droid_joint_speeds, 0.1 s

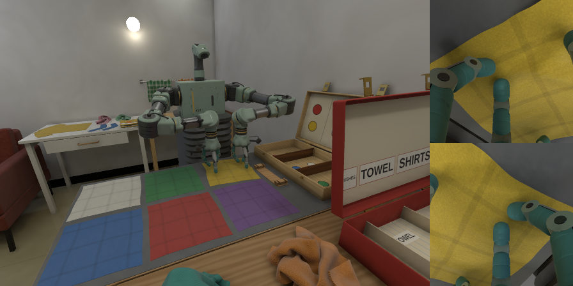R joints 77 24 -93 122 -139 109 70, 367 -57 30, 0 0 -100, -99 11 0, 53, tips 0 -73 147, 13 8 146, -13 8 146. L joints 81 31 -97 124 -136 102 55, 384 104 29, 1 0 -100, 99 -11 1, 53, tips 0 73 147, 13 -8 147, -13 -7 147. Torso joints 290. Base. Camera 1243 -359 484, -88 32 -34, 35 93 -3

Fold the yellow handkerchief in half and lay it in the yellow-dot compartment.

[-0.07, 0.00, -0.04, -0.03, -0.05, -0.05, 0.01, 0.63, 0.000, 0.000, 0.000, 0.000, 0.000, 0.000, 0.000, 0.000, 0.000, -0.06, 0.00, -0.03, -0.04, -0.05, -0.05, -0.01, 0.63, 0.000, 0.000, 0.000, 0.000, 0.000, 0.000, 0.000, 0.000, 0.000, 0.000, 0.000, 0.000, 0.00]
